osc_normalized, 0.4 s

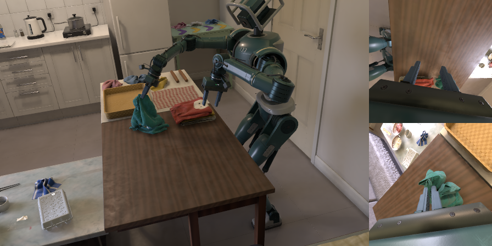R 657 -13 967, 55 13 -83, -28 -90 -33, 7. L 342 282 1013, 27 -6 -96, 96 11 27, 50. Base. Camera 579 1619 1656, -7 -88 -48, -99 13 -9

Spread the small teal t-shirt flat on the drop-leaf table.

[0.002, -0.005, 0.002, 0.013, -0.007, -0.001, 0.89, 0.000, 0.000, 0.000, 0.000, 0.000, 0.000, 0.09, 0.000, 0.000, 0.000]
